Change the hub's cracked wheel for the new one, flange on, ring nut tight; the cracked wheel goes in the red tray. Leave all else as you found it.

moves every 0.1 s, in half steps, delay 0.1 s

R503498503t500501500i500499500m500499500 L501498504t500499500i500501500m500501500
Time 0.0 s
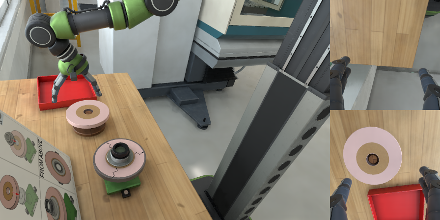C535 R433608411500600500408500460126t500425646i512574647m488574647e494522430 L562608230500600500592500540126t500575645i512426647m488426647e583536300

R503498489501504504500t500509500i500491500m500491500 L498498507499506503500t500491500i500509500m500509500
R502496468503508509500t500512500i500488500m500488500 L494498513499516504500t500488500i500512500m500512500
R504494436506516517500t500511500i500489500m500489500 L487496523498532507500i500508500m500508500
R509488406510524524500t500510499i500490499m500490499 L480494534499546509500t500493501i500505501m500505501
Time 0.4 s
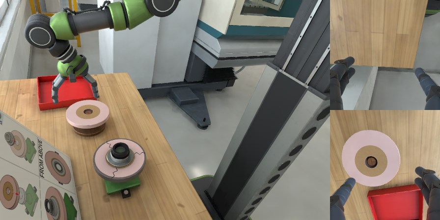C535 R433608408498600501408498462112t500435646i512564647m488564647e495522429 L561608231499600500593501536113t500566646i512436647m488436647e583537301

R517480379512534530500t500511500i500489500m500489500 L475492546497560509500t500498500i500502500m500502500
R528470362510542530500t500511500i500489500m500489500 L473488557497568509500t500492501i500506501m500506501
R541462356508548529500t500512500i500488500m500488500 L474484568497574509500t500483501i500513501m500513501
R552454357504550526500t500511500i500489500m500489500 L476478575499576509500t500497500i500502500m500502500
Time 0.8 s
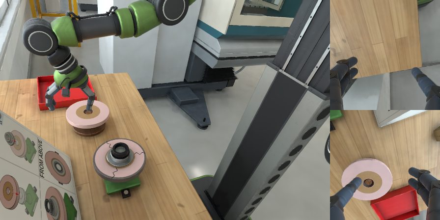C535 R435605389483598509403485479087t500447646i512551647m488551647e501525422 L557607238493600500600507505101t500559646i512440648m488440648e585544311

R564450361503550522500t500511500i500489500m500489500 L480472580498578507500t500506499i500497499m500497499
R574446366500550519500t500511500i500488500m500488500 L484468585499578504500
R582444372497550516500t500503500i500497500m500497500 L486464591499578503500
R590446378494550513500t500512498i500491499m500491499 L490460592499578503500
